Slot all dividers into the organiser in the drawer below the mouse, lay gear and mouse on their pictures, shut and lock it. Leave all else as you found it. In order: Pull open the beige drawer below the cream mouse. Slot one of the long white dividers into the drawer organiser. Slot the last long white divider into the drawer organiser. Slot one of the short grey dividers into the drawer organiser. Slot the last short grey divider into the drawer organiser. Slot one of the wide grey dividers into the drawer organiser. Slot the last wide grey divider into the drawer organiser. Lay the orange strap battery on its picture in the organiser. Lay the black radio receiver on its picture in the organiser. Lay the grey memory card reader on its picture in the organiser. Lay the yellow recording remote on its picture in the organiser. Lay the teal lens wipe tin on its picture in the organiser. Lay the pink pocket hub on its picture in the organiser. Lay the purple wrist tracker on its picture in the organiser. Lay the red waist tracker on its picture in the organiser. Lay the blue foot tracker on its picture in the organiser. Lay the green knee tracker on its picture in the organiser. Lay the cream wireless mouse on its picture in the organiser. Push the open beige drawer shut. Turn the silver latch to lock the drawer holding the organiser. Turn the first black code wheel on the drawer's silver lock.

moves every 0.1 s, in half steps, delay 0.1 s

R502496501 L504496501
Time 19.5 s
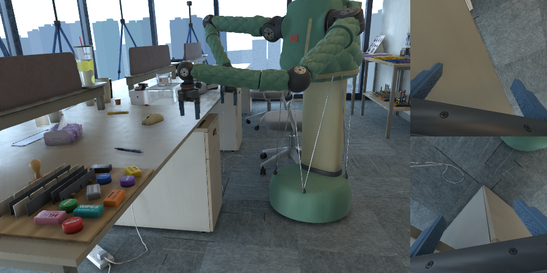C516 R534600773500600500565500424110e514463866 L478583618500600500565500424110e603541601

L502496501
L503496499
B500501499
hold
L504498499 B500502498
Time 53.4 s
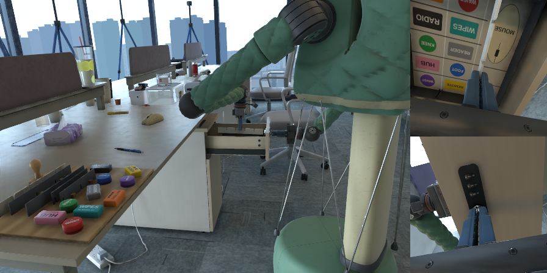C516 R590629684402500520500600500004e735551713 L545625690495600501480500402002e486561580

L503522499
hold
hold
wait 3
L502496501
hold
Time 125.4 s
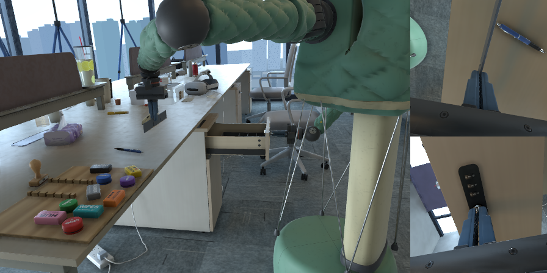C516 R590629684402500520500600500004e735551713 L452567550499600498402499520002e488486433

L579508634498500499500
L579506636
L579510636
L576512633e420532631
L575512635
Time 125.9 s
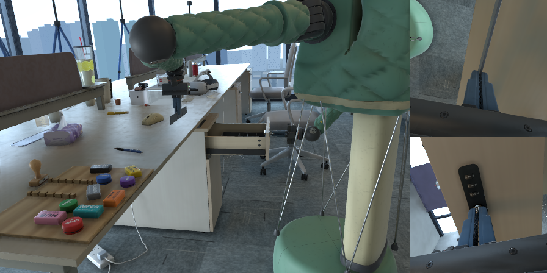C516 R590629684402500520500600500004e735551713 L472570585499600497402500520002e467494462

L573514634
L572516632
L573518634e453536666
L571518634500500500500
L569520633
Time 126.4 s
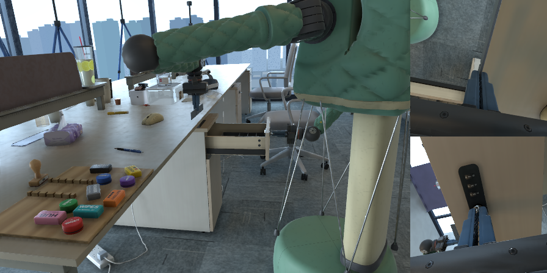C516 R590629684402500520500600500004e735551713 L488574616499600497402500520002e455502494

L570524631
L568528630e498538662
L566532630e508534659
L566536632500502500500e518534660
L562540628
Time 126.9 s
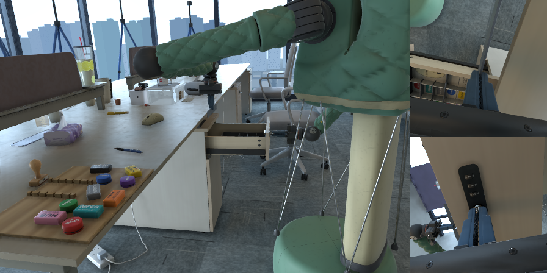C516 R590629684402500520500600500004e735551713 L508583654499600495402500520002e453513544

L562546628
L558554623
L557570620e555548630
L550582614e561548622
L543600599500500500500e564558604
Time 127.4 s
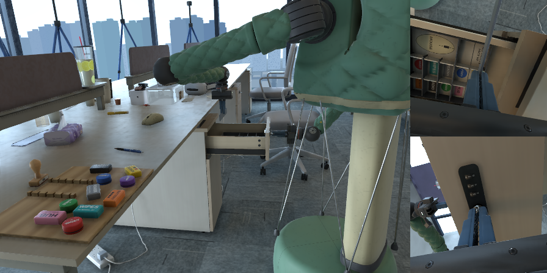C516 R590629684402500520500600500004e735551713 L523599686499600495402501521002e465524579

L535612579e565566583
L521612551e556562554
L510602527e544556532
L500574506e528542511
L498550499e519528506
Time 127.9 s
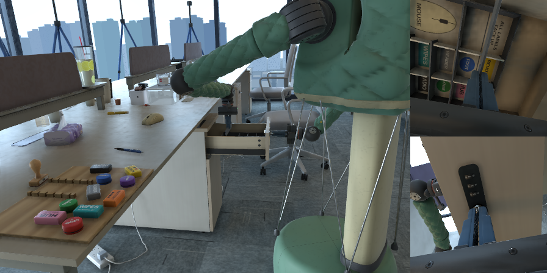C516 R590629684402500520500600500004e735551713 L528624699500600494402501521002e476536591

L497522497
L499506497
hold
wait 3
L497498495
L498498493
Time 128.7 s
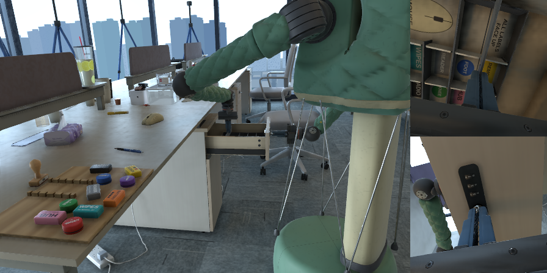C516 R590629684402500520500600500004e735551713 L528629699500600495402501521002e478539591

hold
hold
hold
L501506498
L499516497501498503500
L501518498
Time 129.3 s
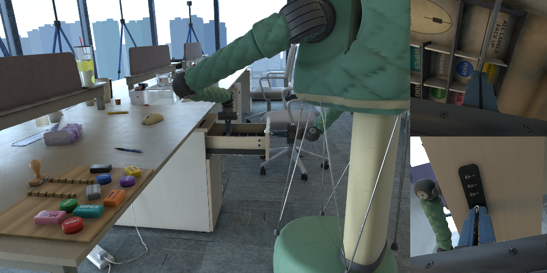C516 R590629684402500520500600500004e735551713 L528631699499600495402500520002e478540591

L500514500
L501506503
L501502504
L501500504
L502502501503500499500
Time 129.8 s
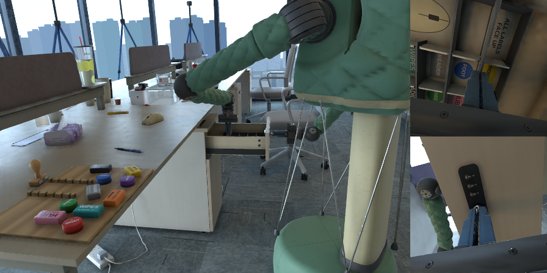C516 R590629684402500520500600500004e735551713 L528633699499600495402500520002e480541592

L503506499505500497500
L501510498507500498500
L499516497506502500500
L499524497504500499500
L501530496
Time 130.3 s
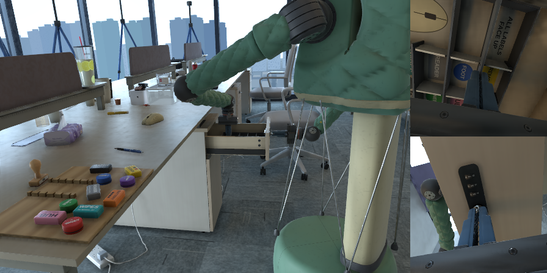C516 R590629684402500520500600500004e735551713 L528638699500600499402500520002e480544589

L501528496502500501500
L501516498
hold
hold
L501498498
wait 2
L501498498500500500540
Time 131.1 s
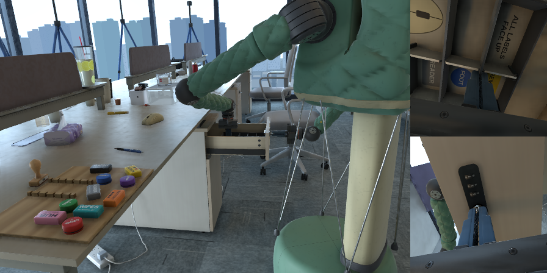C516 R590629684402500520500600500004e735551713 L528642699499600500402499520002e481546589

L501498498500500500540
L501498498500500500538
hold
hold
hold
L499486497
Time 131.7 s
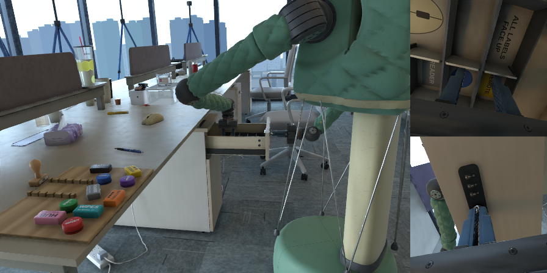C516 R590629684402500520500600500004e735551713 L528642699499600500402499520044e481546589

L499466497e492484506
L495438484e478468497
L491412457498500499500
L482406422494500500500
L476418395491500501500
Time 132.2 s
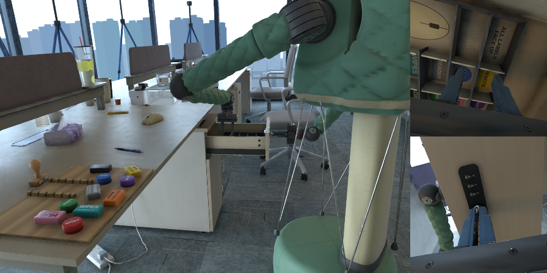C516 R590629684402500520500600500004e735551713 L527628694499600499402499520044e476540586

L472432377491498501500e444458414
L469442372491498501500
L467446365491498501500
L467452365491500501500
L465454364491500501500e464462393
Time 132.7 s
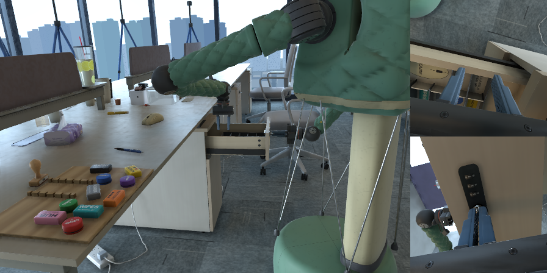C516 R590629684402500520500600500004e735551713 L518611659497600492402499519044e459528556

L465456364489500501500e467458390
L465458366489498501500e474460388
L464462363491498501500e481462380
L464464363491500501500e487462375
L464464363491500501500e494460373
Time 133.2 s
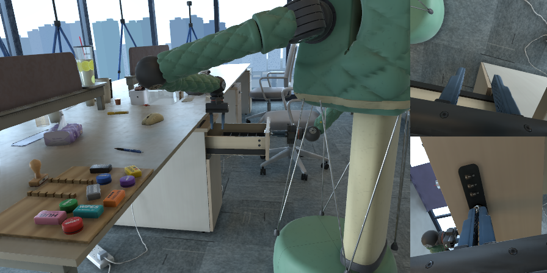C516 R590629684402500520500600500004e735551713 L509601625496599485402499519044e453517525

L462464361489498501500e501458372
L460466360489498501500e508454368
L462468363491500501500
L459468364491500501500
L459468364491500501500
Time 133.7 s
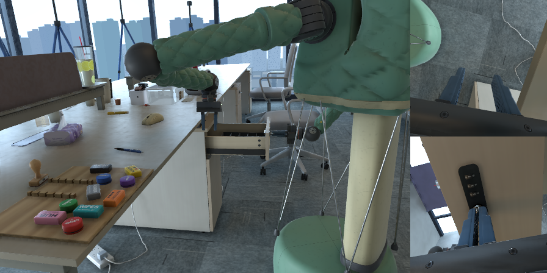C516 R590629684402500520500600500004e735551713 L500593593496598478402500518044e455508497

L459470364491498501500
L459472364491498501500
L461472365491500501500
L459472364491500501500
L457474363491498503500
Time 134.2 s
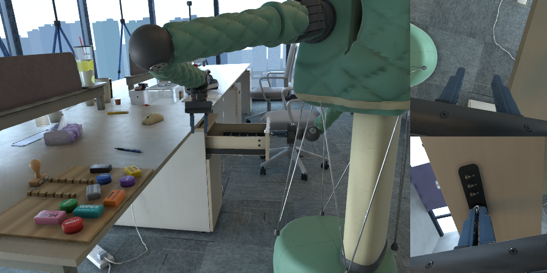C516 R590629684402500520500600500004e735551713 L489586558495596472402500518044e468497460

L458476368491498503500
L458476368491500501500
L457478365491500501500
L456478367491500501500e597468412
L453478364491498501500e599472417
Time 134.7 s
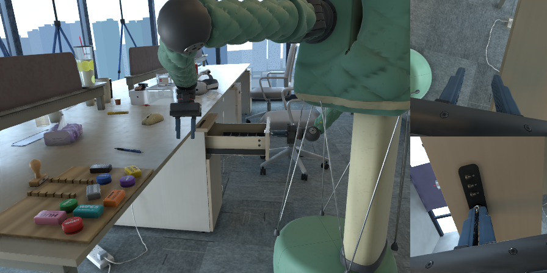C516 R590629684402500520500600500004e735552713 L476580520494593464401500517044e498484424

L453480368491498501500e596478429
L451482370491500503500
L450486365491500503500
L452486368491500503500e580478455
L450486367491498501500
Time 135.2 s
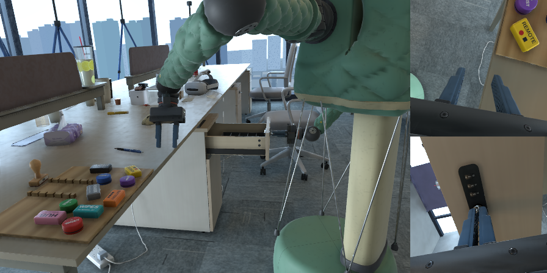C516 R590629684402500520500600500004e735551713 L463577486493590457401500516044e523477408

L448488366491498501500
L448492371492500504500e554480478
L445494370492500504500e546486482
L442496371491500503500e532488487
L443500380491500501500e517490493
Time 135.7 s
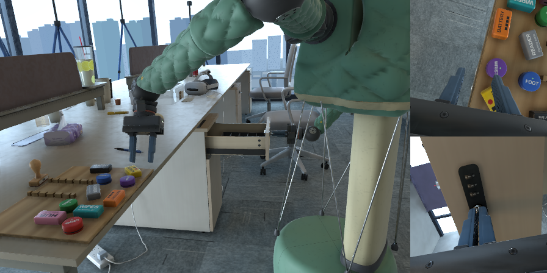C516 R590629684402500520500600500004e735551713 L449575452493587451401500515044e536473402

L448506396493500502500e502496501
L459506421495500503500e500500500
L474504453495500503500
L487502477
L496502492
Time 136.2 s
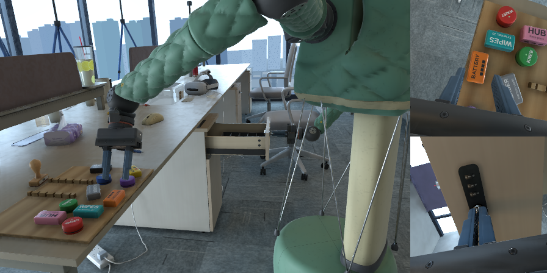C516 R590629684402500520500600500004e735551713 L439578434492585447401500515044e537472402

hold
hold
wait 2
L503496503
hold
hold
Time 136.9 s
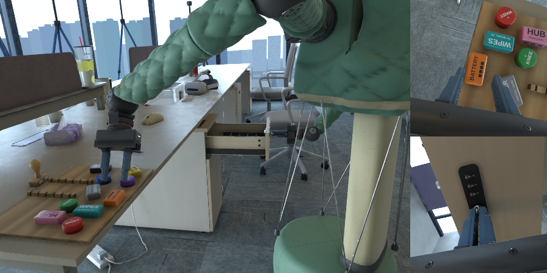C516 R590629684402500520500600500004e735551713 L439578434492584447401500515044e537472402

L504496501
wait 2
L506516502
L508536501500498500500
L506542500
L502534501e484510505
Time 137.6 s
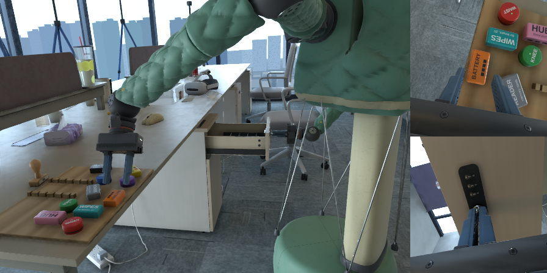C516 R590629684402500520500600500004e735551713 L440583434493584447401500514044e534472403

L501520503
hold
hold
hold
hold
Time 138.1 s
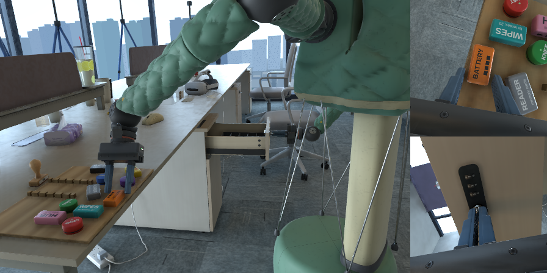C516 R590629684402500520500600500004e735551713 L440587434493584447401500514044e533474403

L503496499500500500460
L503496499500500500460
L502496501500500500460
L502496501500500500463
L502492501
L503476499
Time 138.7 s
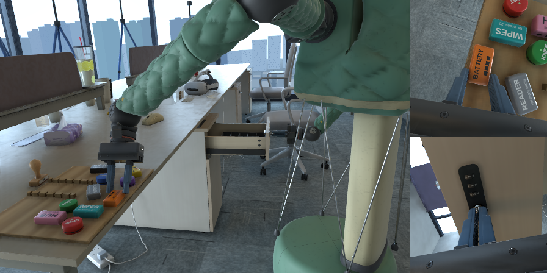C516 R590629684402500520500600500004e735551713 L440587434493585447401500514033e533473403

L506454506
L520432534502500501500e529494489
L535424571504500499500e522498492
L552448604507500498500e505504497
L562480628508500496500e476508509
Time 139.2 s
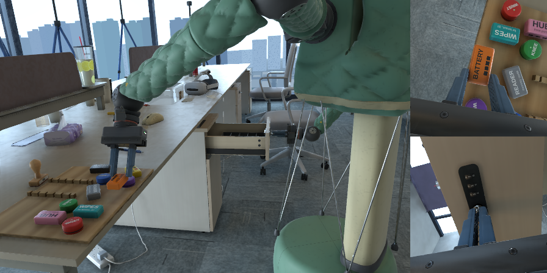C516 R590629684402500520500600500004e735552713 L444575441493585448401500514033e538472402

L567506639508500496500e457516515
L570514644508500496500e444522521
L568516637508500496500e437520525
L570520637508500496500e426524532
L572520642508500496500e411526544
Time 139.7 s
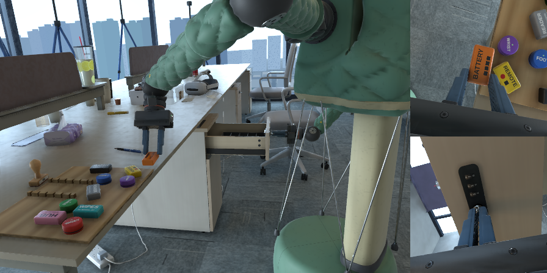C516 R590629684402500520500600500004e735551713 L462576478495589454401502514033e524477407

L569522639508500496500e404528552
L569522639508500496500e397530561
L569522639509500497500
L569520641509500497500
L571520642508500496500
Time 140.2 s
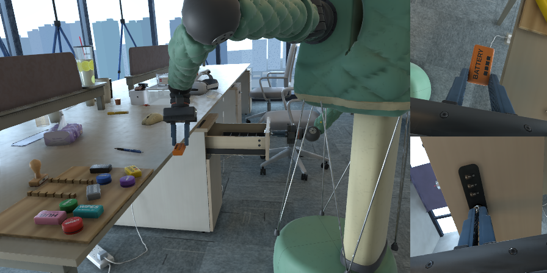C516 R590629684402500520500600500004e735552713 L479582514497592461401503515033e498485424

L569520639508500496500
L571520642508500496500e384544626
L570518637508500496500e393544637
L571516642509500497500e398542647
L571516640509500497500
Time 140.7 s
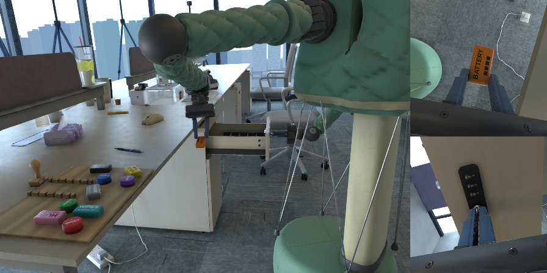C516 R590629684402500520500600500004e735552713 L497587550500594466401505515033e470496456

L567516639508500496500
L569516639508500496500
L569516641509500497500e448552668
L570514637509500497500e461548666
L568514637508500496500e473548664
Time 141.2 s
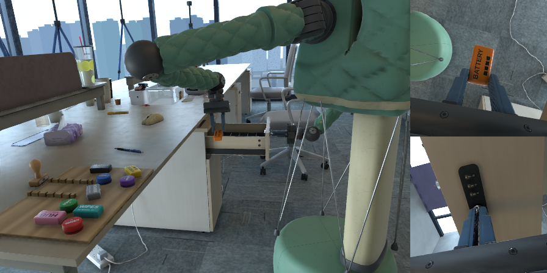C516 R590629684402500520500600500004e735551713 L514592586502596473402507516033e455509498

L568514637508500496500e485550664
L568514637509500497500e497546659
L567512639509502497500e507544654
L569512639509502497500e516542653
L566512636509500497500e527540646
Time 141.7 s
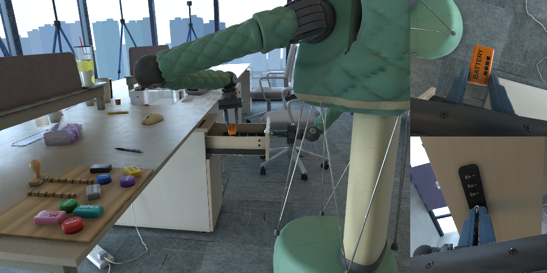C516 R590629684402500520500600500004e735551713 L532596622505598478402509517033e455521539

L567512639509500497500e534538644
L566510638508500496500e541534636
L567512639509500497500e548534632
L566512636509500497500e553528625
L567514639509500497500e561528626
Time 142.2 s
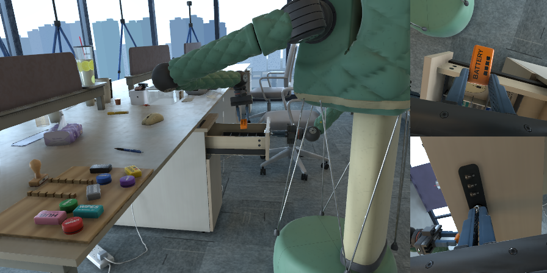C516 R590629684402500520500600500004e735551713 L548599654508598484402511518033e463528568

L564514635509500497500e566526617
L566518638509500497500e574528613
L564522635509500497500e580526609
L563530633509500497500e585526604
L559544627509500497500e589530593
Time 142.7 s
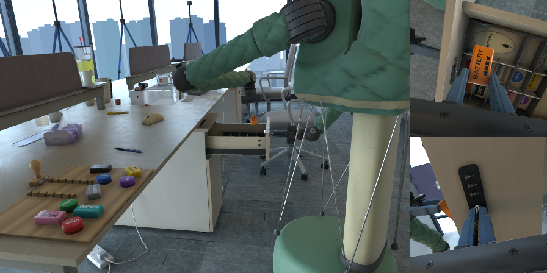C516 R590629684402500520500600500004e735552713 L568605694511599491403513519033e485536604

L554558617509500497500e591536581
L539574585509500499500e576542555
L520578549507500498500e556542529
L504566518504500499500
L495542503
